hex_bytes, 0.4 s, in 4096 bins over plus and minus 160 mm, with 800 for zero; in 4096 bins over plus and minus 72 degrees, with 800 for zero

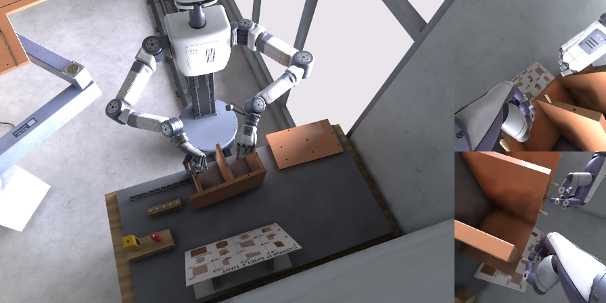R -128 1185 451, -4 39 -92, 100 2 -3, 0, tips 18 36 106, 19 54 108, 6 43 69, -10 41 61, -21 40 55. L 48 1182 537, -19 83 -52, 13 55 83, 0, tips 21 -44 80, 17 -48 125, 6 -44 74, -10 -40 66, -22 -39 60. Base. Camera 1412, 0 90 43, 100 0 0

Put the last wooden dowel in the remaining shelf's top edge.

8598048257F97EE811FF0800800800800800800800800800800800800800800800800800800800800800FFF800800800800800800800800800800800800800800800800800800
